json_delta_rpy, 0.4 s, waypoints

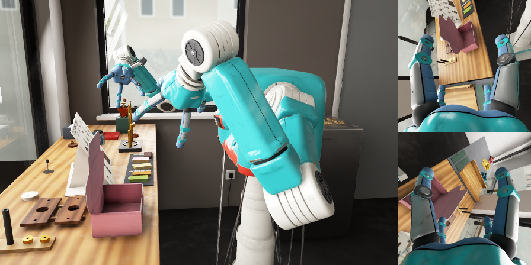R 479 -96 438, -1 86 -51, 97 14 21, 126, tips 0 -73 123, 72 0 123, 0 72 123, -72 0 123. L 330 372 445, 27 -73 -63, -93 -37 3, 126, tips 0 73 123, 73 0 123, 0 -73 123, -73 0 123. Base. Camera 356 1052 571, -12 -96 -24, -99 12 1

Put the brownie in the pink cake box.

{"right": {"position": {"x": 0.8, "y": -2.6, "z": -56.2}, "rotation": {"roll": 0.0, "pitch": 0.1, "yaw": -0.5}, "thumb": {"thumb_x": 0.0, "thumb_y": 0.1, "thumb_z": 0.0}, "ring": {"ring_x": 0.1, "ring_y": 0.0, "ring_z": 0.0}}, "left": {"position": {"x": 2.6, "y": -2.0, "z": -56.6}, "rotation": {"roll": 0.0, "pitch": 0.2, "yaw": -0.5}}}
